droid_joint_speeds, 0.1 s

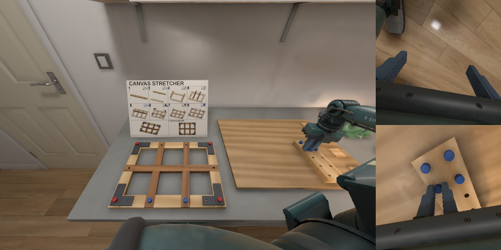R joints 93 96 -109 72 -86 75 11, 293 -677 886, 0 0 -100, -57 -82 0, 13. L joints -15 31 -54 41 -146 8 -154, 21 369 402, 1 -1 -100, -1 100 -1, 110. Torso joints 403. Base. Head -20 39. Camera 110 -29 1342, 73 -27 -63, -34 -94 0

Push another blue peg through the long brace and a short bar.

[0.03, 0.04, 0.09, 0.07, -0.06, 0.11, 0.05, 1.00, 0.00, 0.00, -0.01, -0.01, 0.01, -0.01, 0.00, 0.00, 0.000, 0.000, 0.000, 0.00, 0.00, 0.00]
